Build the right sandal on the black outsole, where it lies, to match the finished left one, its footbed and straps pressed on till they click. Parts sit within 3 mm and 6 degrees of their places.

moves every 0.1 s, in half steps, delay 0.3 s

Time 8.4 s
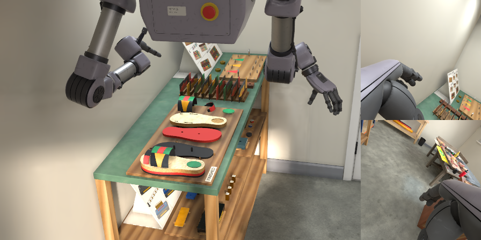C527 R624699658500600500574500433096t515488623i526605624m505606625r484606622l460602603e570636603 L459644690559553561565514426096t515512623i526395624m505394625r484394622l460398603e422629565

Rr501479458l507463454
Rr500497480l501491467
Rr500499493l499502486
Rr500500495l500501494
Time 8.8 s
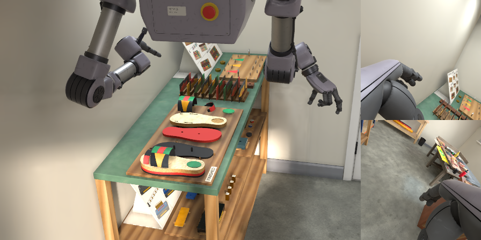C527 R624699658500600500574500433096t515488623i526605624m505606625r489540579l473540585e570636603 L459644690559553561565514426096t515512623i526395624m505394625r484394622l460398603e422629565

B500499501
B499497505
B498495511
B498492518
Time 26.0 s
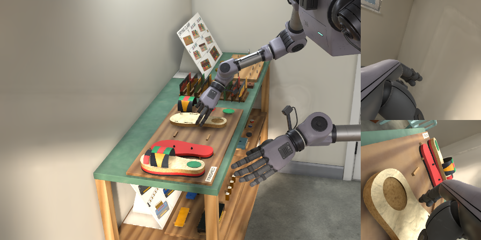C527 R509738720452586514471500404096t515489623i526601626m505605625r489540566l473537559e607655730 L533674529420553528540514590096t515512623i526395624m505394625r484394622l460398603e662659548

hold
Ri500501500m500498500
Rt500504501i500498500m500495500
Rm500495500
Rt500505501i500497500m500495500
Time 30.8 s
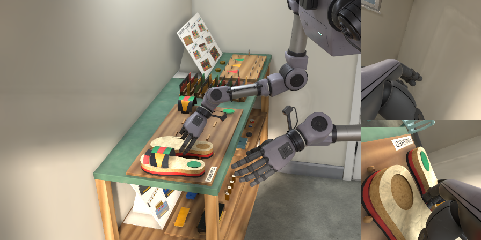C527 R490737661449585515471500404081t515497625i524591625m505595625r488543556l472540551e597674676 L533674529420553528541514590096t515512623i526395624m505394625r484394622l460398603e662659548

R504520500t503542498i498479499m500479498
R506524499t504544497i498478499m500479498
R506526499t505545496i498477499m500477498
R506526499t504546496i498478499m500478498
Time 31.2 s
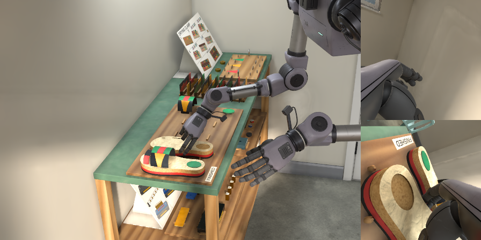C527 R490738661449584515471499404080t514497625i524590625m505595625r488543556l472540551e597674676 L533674529420553528541514590096t515512623i526395624m505394625r484394622l460398603e662659548

hold
R504524502502498498500
hold
hold
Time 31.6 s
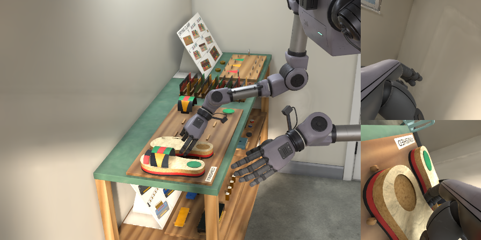C527 R491739660448584515471499404079t511497624i524589626m505594625r488543556l472540551e597674675 L533674529420553528541514590096t515512623i526395624m505394625r484394622l460398603e662659548

R504526502t506548495i498478498m500477497
R504528502500498496500
R506530501496498498500
R506528503492498499500
R504528504
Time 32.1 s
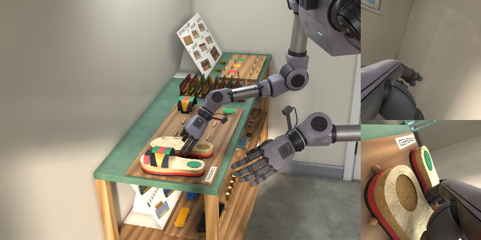C527 R491739660447584516470500404079t511497624i524589626m505594625r488543556l472540551e598674675 L533674529420553528541514590096t515512623i526395624m505394625r484394622l460398603e662659548

R504528504
R504528502505494493500
R504526502513494491500
R502526502511496493500
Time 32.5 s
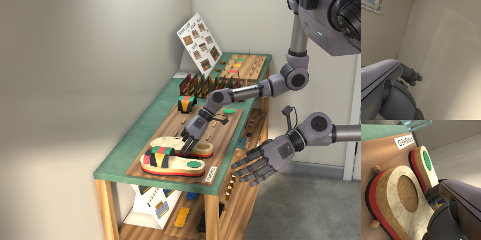C527 R491740660447583514469496405079t507497624i524588625m505593624r488543556l472540551e598674676 L533674529420553528541514590096t515512623i526395624m505394625r484394622l460398603e662659548

hold
R504526504498498496500
R504526504494498497500
R504524504
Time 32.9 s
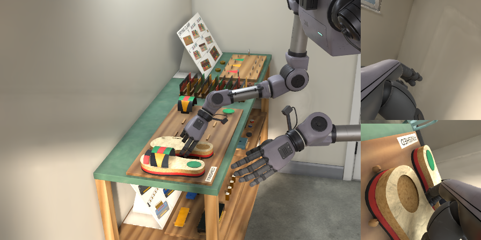C527 R491740660448583519470503405079t509496624i524588625m505593624r488543556l472540551e598674673 L533674529420553528541514590096t515512623i526395624m505394625r484394622l460398603e662659548

R504524504
hold
hold
R502514502500498498500t504526502i499489500m500489500
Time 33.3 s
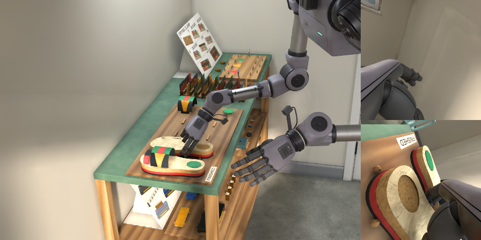C527 R491740660448584516470500405079t508496624i524588625m505593624r488543556l472540551e598674675 L533674529420553528541514590096t515512623i526395624m505394625r484394622l460398603e662659548

R500504502500498500500t500499500i500499500m500499500
R500504502i500501500m500501500
R500504502
Rt500501500i500501500
R500498500500500500500t500500501m500501500
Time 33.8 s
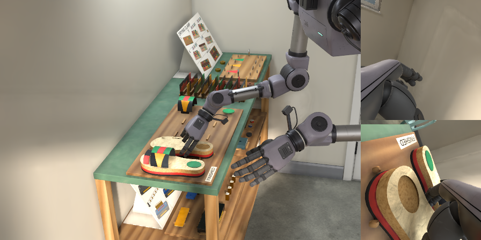C527 R491740660447583517470500405082t508494623i524589625m505594624r488543556l472540551e598674674 L533674529420553528541514590096t515512623i526395624m505394625r484394622l460398603e662659548

R506476499t501496500i500505500m500505500
R512450497t504493499i501513500m500510501r500498505l500499504
R514434497t506495499i501513500m500511501r500497506
R514436495t505498500m500506501r500498507l500499504
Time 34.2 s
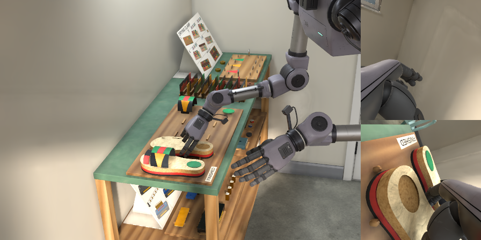C527 R491740660448583517470500405085t508493623i524590625m505595624r488543556l472540551e598674675 L533674529420553528541514590096t515512623i526395624m505394625r484394622l460398603e662659548

R508456497t503500500i500503499m500502500r500499505l500499505
Rr500500504
Rt501500500l500499503
hold
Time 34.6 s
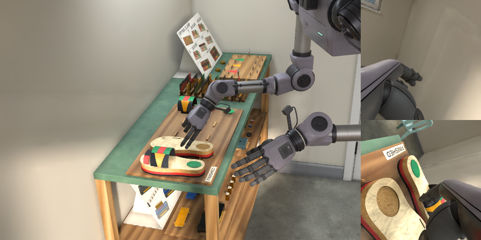C527 R494728659447583517470500405096t513487623i526603625m505607625r489540562l473539555e603674674 L533674529420553528541514590096t515512623i526395624m505394625r484394622l460398603e662659548

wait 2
R500500500
Rt514508502i501506497m500502500r500500501
Rt543533499i502519490m500514498r501497513l500500505
Rt558563483i503530482m500523494r499521545l499506527
Rt542584463i504532476m500534485r495571549l492541544
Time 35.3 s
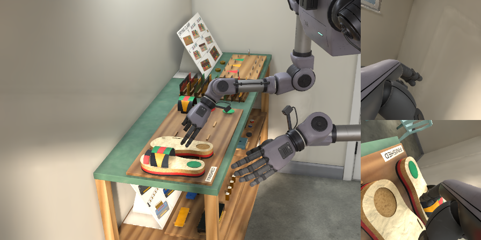C527 R494726659447583517470500405096t515488623i526605625m505607625r489540566l473537559e604674673 L533674529420553528541514590096t515512623i526395624m505394625r484394622l460398603e662659548

Rt499584454i502520483m500528484r491601516l484577524
Rl484576496
Rt485522486m500507493r497529487
Rt492504500i499495505m500497502r499506495l497513489
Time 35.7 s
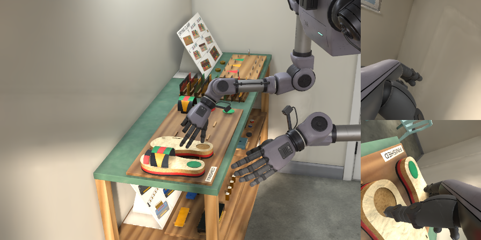C527 R494726659447583517470500405069t577548607i529632609m505632619r488562613l472546590e604674673 L533674529420553528541514590096t515512623i526395624m505394625r484394622l460398603e662659548

Rt496489509i496468520m500465517r502483511l501496503
Rt488475513i493434524m500415507r506439513l508463518
Rt478462509i492424513m500407471r508409482l515427502
Rt467455497m500440453r505427450l515428469
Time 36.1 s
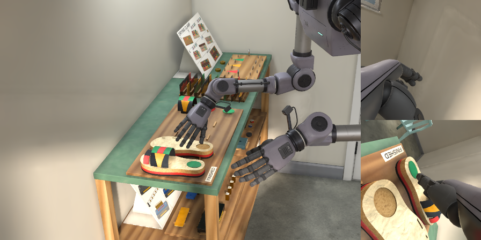C527 R494726659447583517470500405027t562600576i529636605m505648607r481636605l456621587e604674673 L533674529420553528541514590096t515512623i526395624m505394625r484394622l460398603e662659548

Rt474468495i498477497m500479466r502467455l508459458
Rt486484494i499493498r500495480l502490472
Rt495496497m500498494r500499494l500499491
Rt497497497i500495498r500501495l500500496
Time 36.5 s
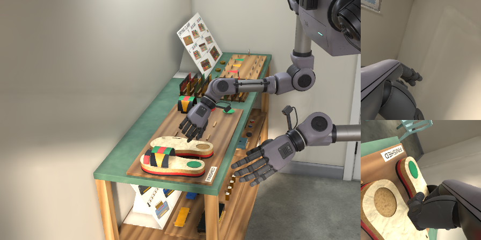C527 R494726659447583517470500405000t537563587i521558627m505548590r489544591l471548589e604674673 L533674529420553528541514590096t515512623i526395624m505394625r484394622l460398603e662659548

R496500500492510497500i500496499l500500498
R492498503481522494500i500496499
R486496505471534491500
R485496509465540489500i500499500
